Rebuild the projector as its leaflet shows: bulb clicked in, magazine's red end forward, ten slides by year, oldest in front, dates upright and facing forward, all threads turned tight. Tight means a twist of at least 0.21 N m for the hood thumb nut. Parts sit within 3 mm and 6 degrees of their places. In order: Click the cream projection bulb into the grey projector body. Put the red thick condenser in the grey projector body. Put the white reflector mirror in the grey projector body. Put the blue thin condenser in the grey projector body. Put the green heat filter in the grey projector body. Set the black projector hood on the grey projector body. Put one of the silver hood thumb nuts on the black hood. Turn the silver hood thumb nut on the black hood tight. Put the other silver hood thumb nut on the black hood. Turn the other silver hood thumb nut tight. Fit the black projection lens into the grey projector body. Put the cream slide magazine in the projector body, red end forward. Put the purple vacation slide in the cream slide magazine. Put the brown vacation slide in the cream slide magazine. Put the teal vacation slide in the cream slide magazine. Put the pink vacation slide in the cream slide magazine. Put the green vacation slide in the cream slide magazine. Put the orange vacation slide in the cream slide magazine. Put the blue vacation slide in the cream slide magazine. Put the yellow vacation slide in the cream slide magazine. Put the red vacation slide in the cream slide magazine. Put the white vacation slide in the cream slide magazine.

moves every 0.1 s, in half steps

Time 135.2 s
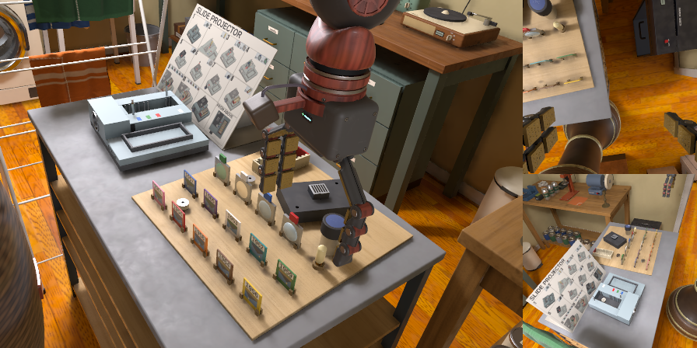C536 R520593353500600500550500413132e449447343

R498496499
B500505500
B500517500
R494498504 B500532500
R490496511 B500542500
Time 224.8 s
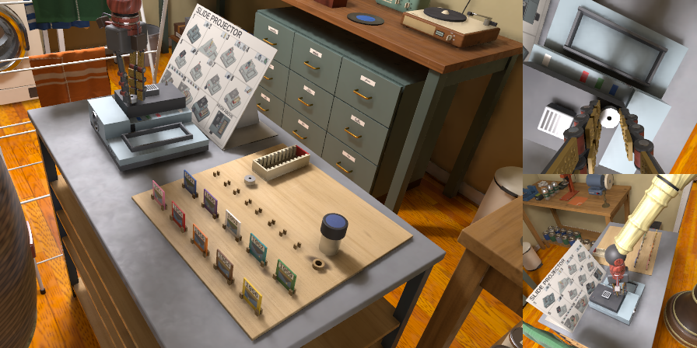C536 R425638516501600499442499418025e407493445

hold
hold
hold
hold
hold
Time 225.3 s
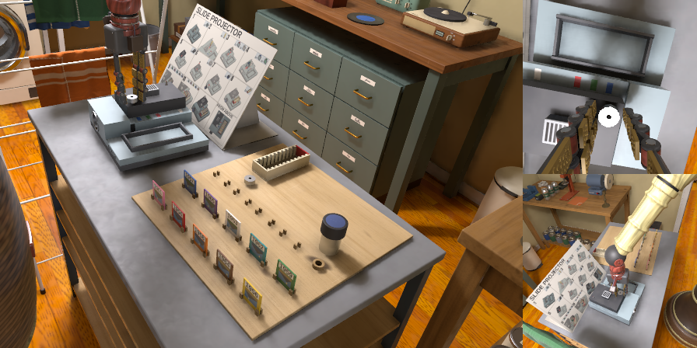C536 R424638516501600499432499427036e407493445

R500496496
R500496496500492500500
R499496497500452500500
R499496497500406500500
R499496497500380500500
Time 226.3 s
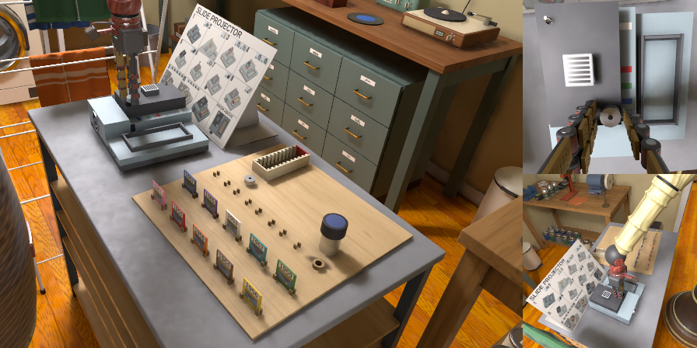C536 R425638516500600499564499424036e407493445

R500496496500374500500
R499496497499374502500
R499496497498376499500
R499496497500376500500
R499496497500374500500
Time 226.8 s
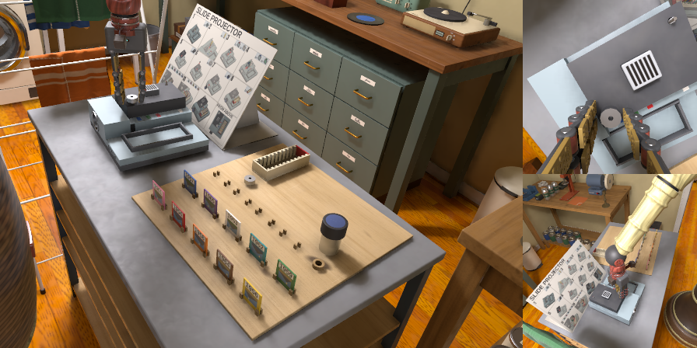C536 R424638516501600499597500524036e407493445

R500496496499374502500
R499496497500376500500
R499496497500376500500
R499496497500376500500
R499496497499374502500
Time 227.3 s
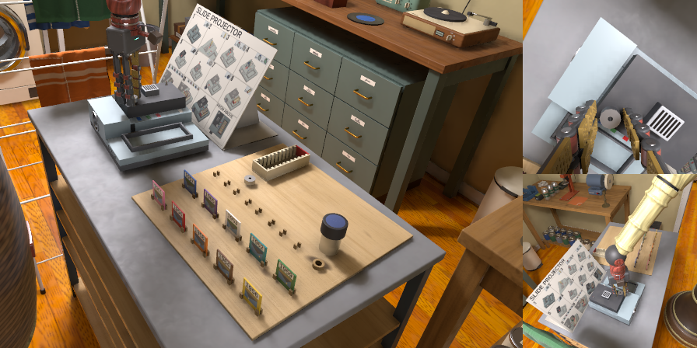C536 R425638516501600499520501598036e407492445

R499496497500374500500
R499496497500376500500
R497496496500376500500
R499496497499384502478
R499496497500424500500
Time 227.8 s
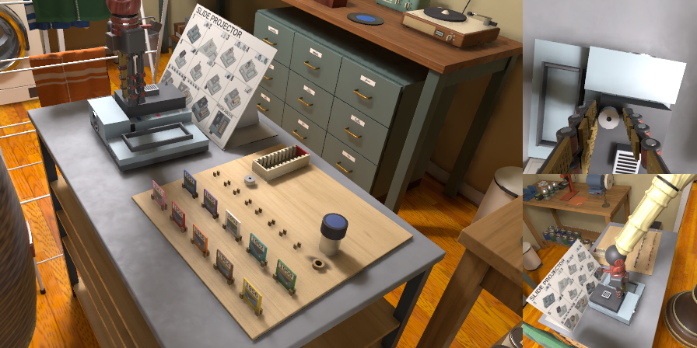C536 R424638516500600499422501563036e407493445

R500496496500470500500
hold
hold
hold
hold
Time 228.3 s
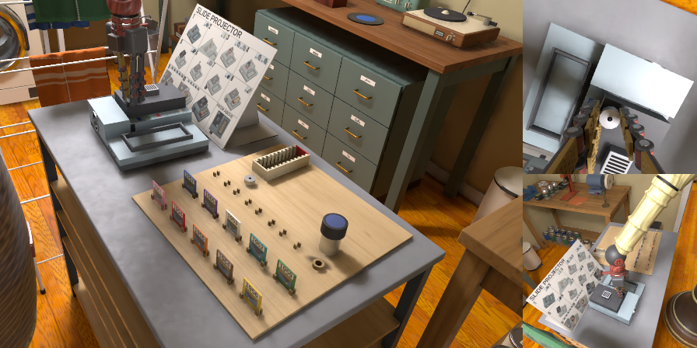C536 R425638516501600499414501552025e407492445

hold
hold
hold
R498494499500550500500
R498496499501600498500
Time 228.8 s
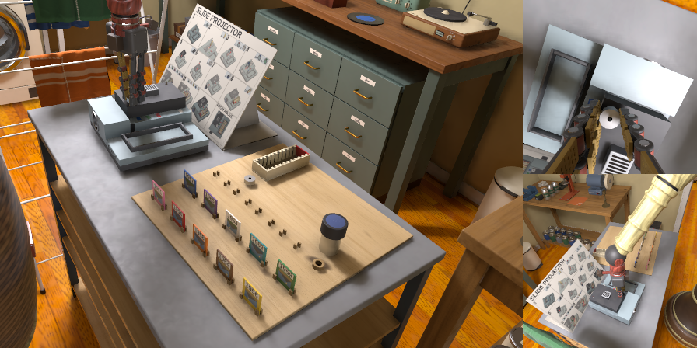C536 R425638516500600499421501561025e407493445

R499496497501624498500
R499494497501626498500
R499494497501626498500
R499496497501624498500
R499496497501624498500
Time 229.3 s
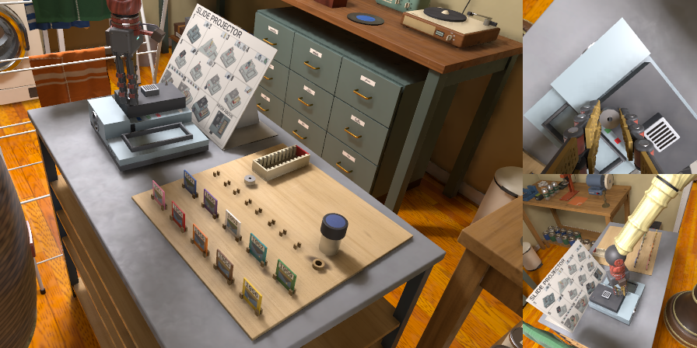C536 R425638516501600499509501600025e407493445

R497496496501626498500
R498496495501626498500
R498496495503624499500
R498496495503624499500
R498496495501626498500
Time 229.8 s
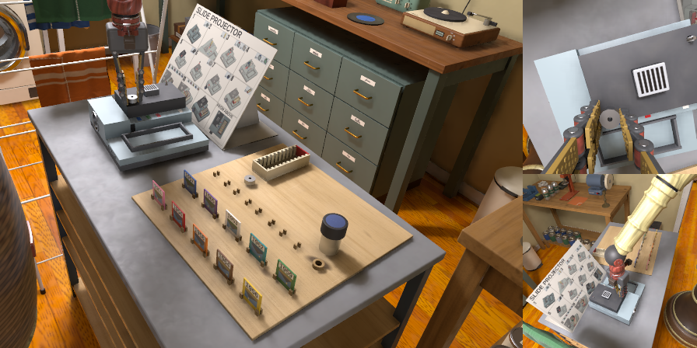C536 R425638516500600499593500536025e407493445

R498496495501626498500
R496496494501626498500
R496496494501626498500
R496496494501624498500
R495496496501624498500
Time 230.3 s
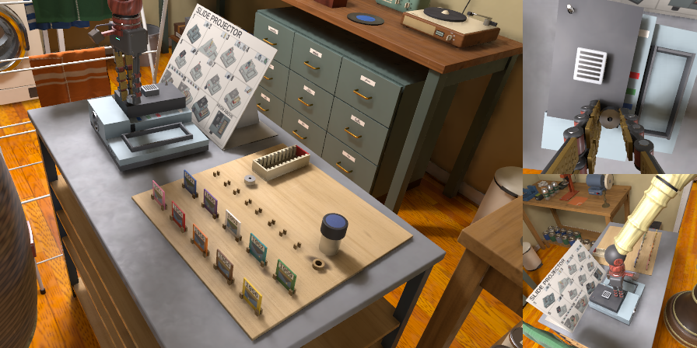C536 R425638516500600499565499424025e407493445

R495496496501626498500
R495496496500626500500
R495496496500624500500
R495496496500624500500
R495496496500618500511
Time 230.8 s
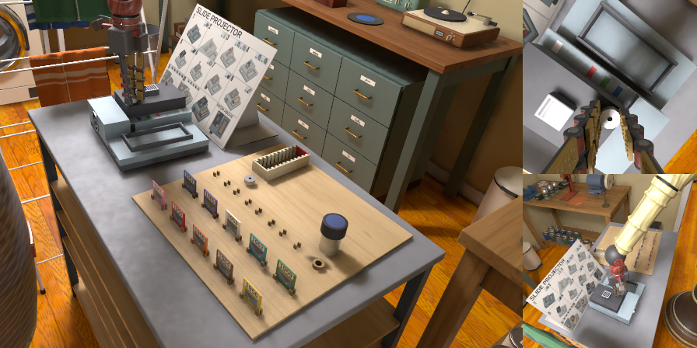C536 R425638516501600499460499408025e407493445

R495496497501576498500
R495494497501530498500
hold
hold
R497496496
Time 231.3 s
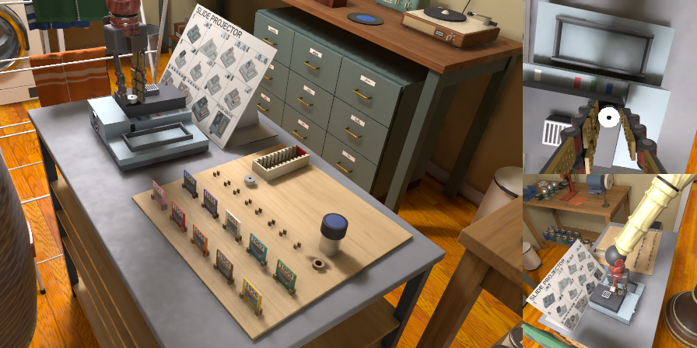C536 R424638516501600499431500427030e406493445

hold
hold
R501496498500492500500
R499496497499450502500
R499496497499404502500
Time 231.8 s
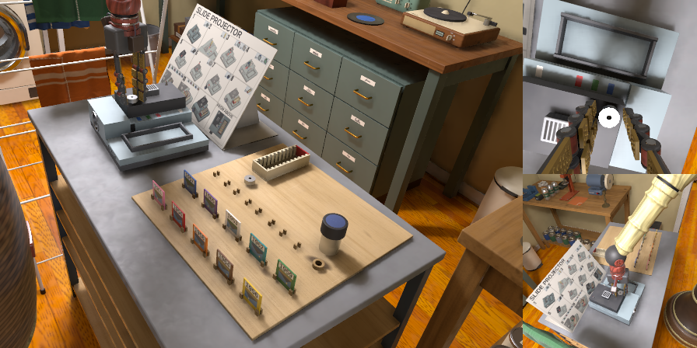C536 R425638516501600499436500423036e407493445

R499496497499380502500
R499496497500376500500
R499496497500376500500
R500496496499376502500
R499494497499374502500
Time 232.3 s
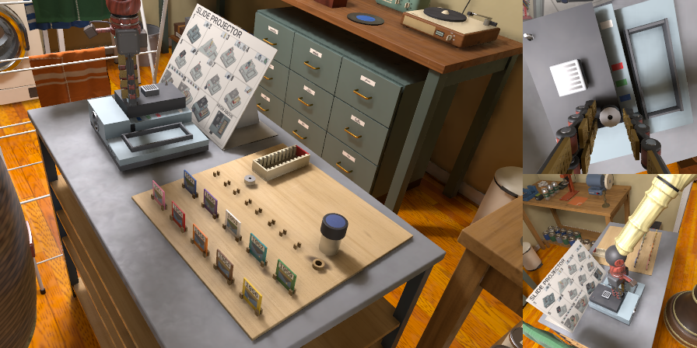C536 R424638516501600499546499411036e407493445

R499496497499374502500
R499496497500376500500
R499496497500376500500
R499496497500374500500
R499496497499374502500
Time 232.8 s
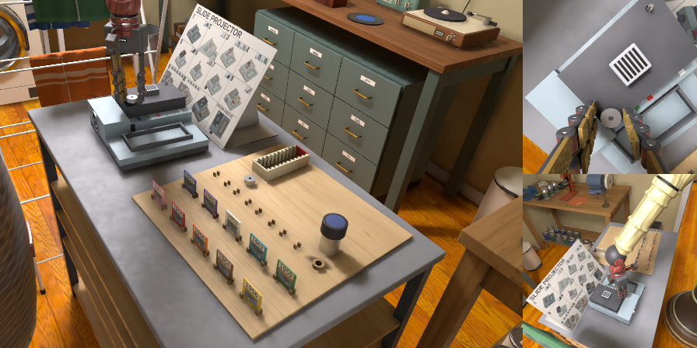C536 R424638516501600499600499503036e407493445

R500496496499376502500
R499496497500376500500
R499496497500376500500
R497496496500374500500
R499496497500374500500
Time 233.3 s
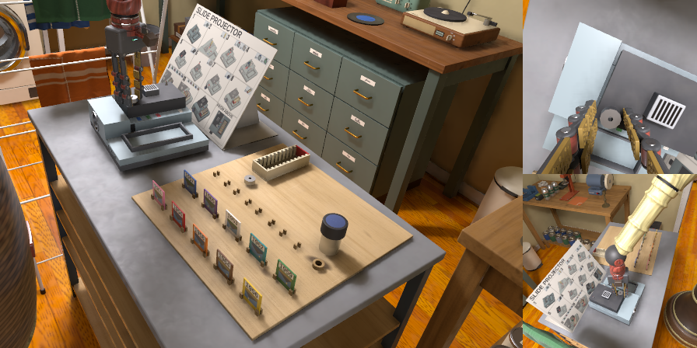C536 R424638516501600499541501591036e407493445

R499496497500376500500
R499496497499376502500
R500496496499374502500
R500496496500374500500
R499496497500384500478
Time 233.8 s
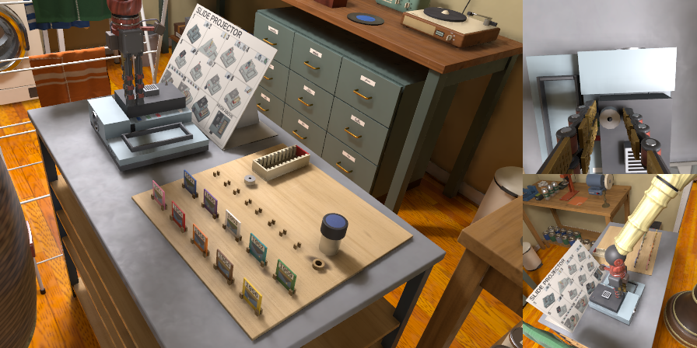C536 R425638516500600499436501577036e407493445

R499496497500426500500
R499496497500470500500
hold
hold
hold
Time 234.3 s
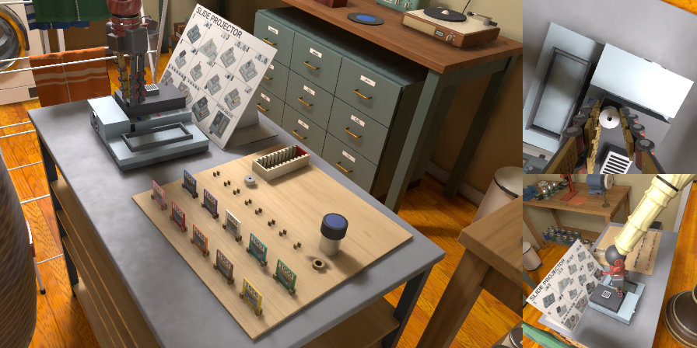C536 R425638516501600499414501551026e407493445

hold
hold
hold
hold
hold
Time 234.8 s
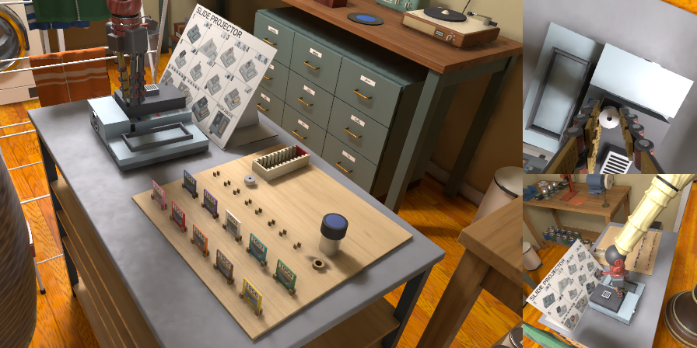C536 R425638516501600499414501552025e407493445

hold
R497496496500550500500
R497496496501600498500
R497496496501624498500
R497496496501624498500
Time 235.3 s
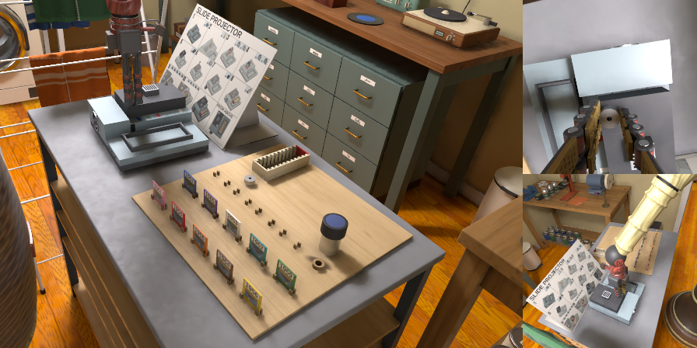C536 R425638516501600499465501594025e407492445

R498496495500626500500
R498496495500626500500
R498496495500626500500
R498496495503626499500
R498496495503626499500
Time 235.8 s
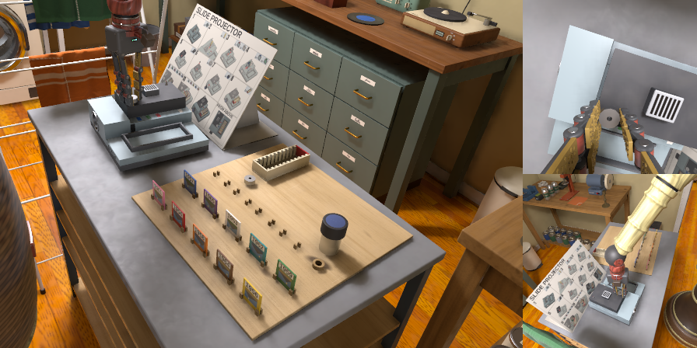C536 R425638516501600499568500573025e407493445

R495496496501626498500
R495496496500626500500
R495496496502626501500
R495496496503626499500
R495496496501626498500
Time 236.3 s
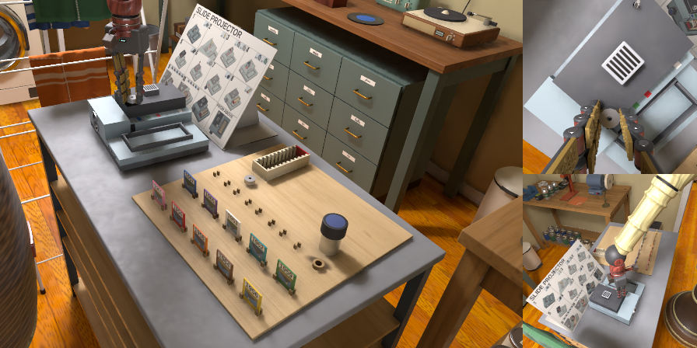C536 R425638516501600499596499470025e407493445

R495496496500626500500
R495496496500626500500
R495496496501626498500
R495496496501628498500
R496496498501628498500
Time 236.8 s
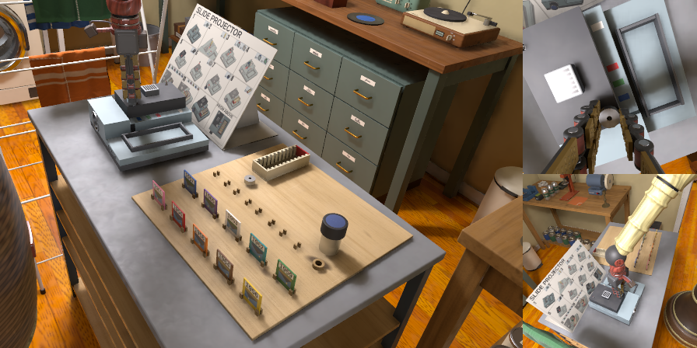C536 R425638516501600499514499401025e407493445

R496496498502626501500
R496496498502626501500
R496496498503618499511
R497496496503576499500
R497496496502530501500
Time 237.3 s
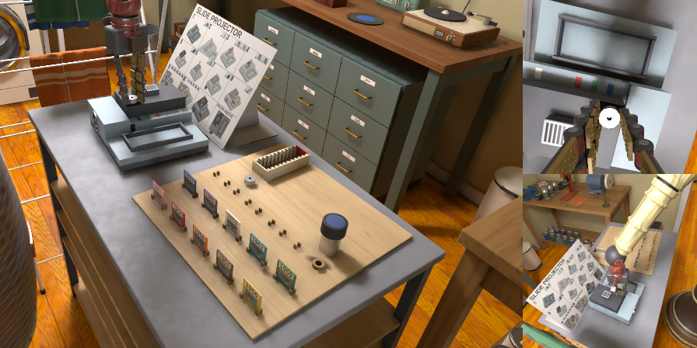C536 R425638516501600499432500426026e407493445

hold
hold
hold
R501496498500492500500
R499496497500452500500
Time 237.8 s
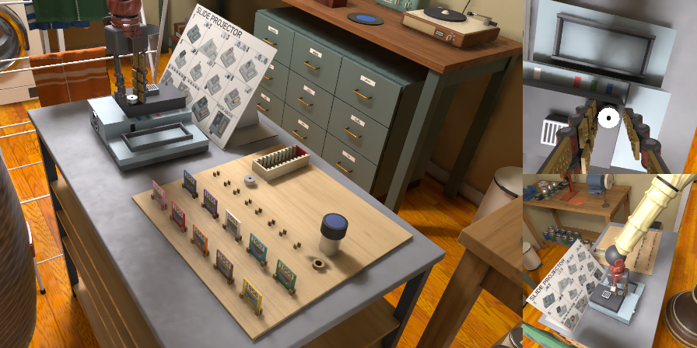C536 R425638516500600499436499423036e407493445

R499496497500408500500
R499494497500384500500
R499494497500380500500
R499496497500380500500
R499498497499380502500
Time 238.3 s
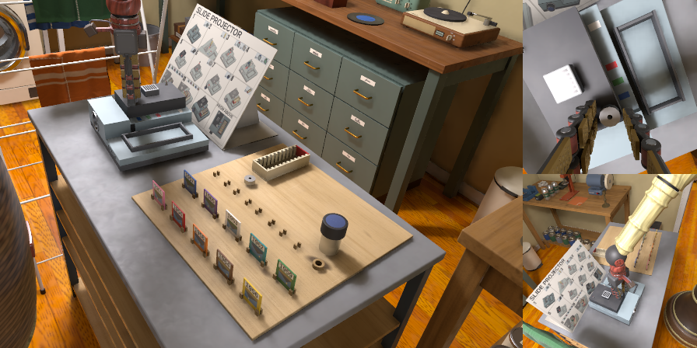C536 R424638516501600499532499405036e407493445

R499496497499380502500
R499496497500378500500
R499496497500378500500
R500496496500380500500
R499494497500380500500
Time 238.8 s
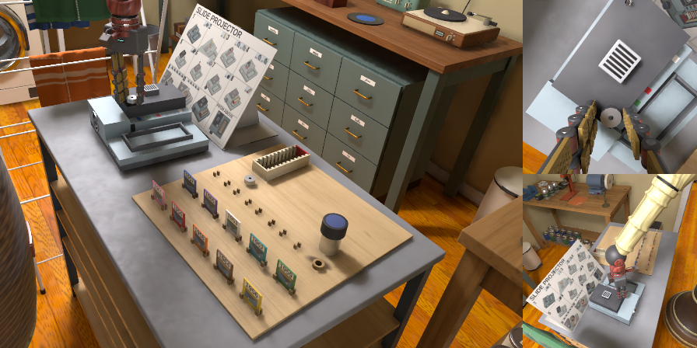C536 R425638516500600499599499484036e407493445

R499496497500380500500
R499496497498378499500
R499496497498378499500
R499496497499380502500
R499496497499380502500
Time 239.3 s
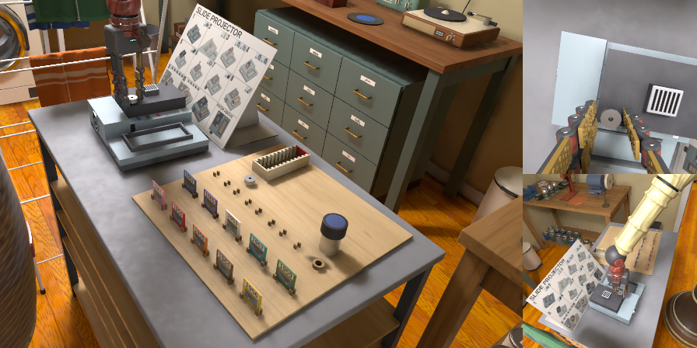C536 R424638516500600499561501580036e407493445

R500496496500380500500
R499496497500378500500
R499496497500378500500
R499496497499380502500
R499496497499380502500
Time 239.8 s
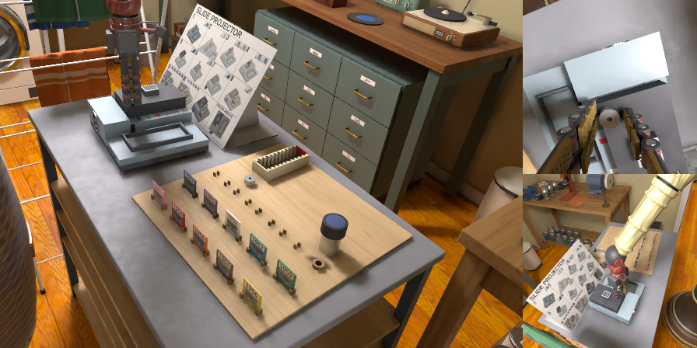C536 R424638516500600499458501591036e407493445

R499496497500388500478
R499496497500428500500
R498496495500470500500
R500496496
hold
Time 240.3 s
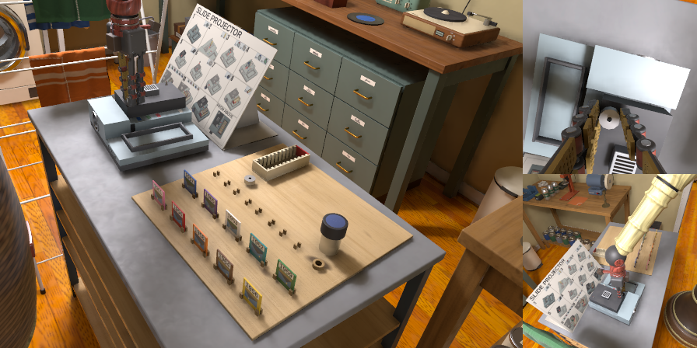C536 R425638516501600499423501564027e407493445

hold
hold
hold
hold
hold
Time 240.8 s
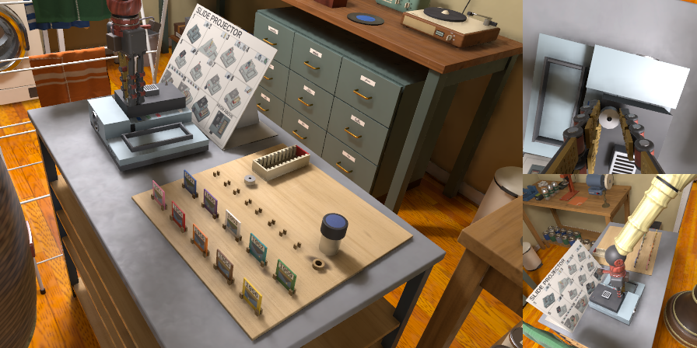C536 R425638516501600499424501564025e407493445

hold
hold
R499496497500546500500
R499496497501594498500
R499496497501616498500
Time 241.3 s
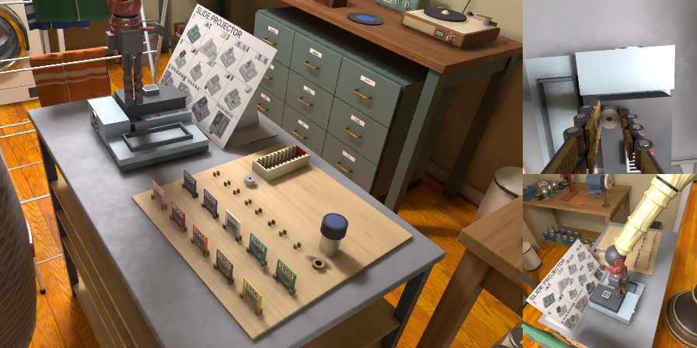C536 R425638516501600499457501590025e407493445

R499496497501616498500
R498496495500616500500
R498496495501616498500
R498496495501616498500
R498496495501616498500
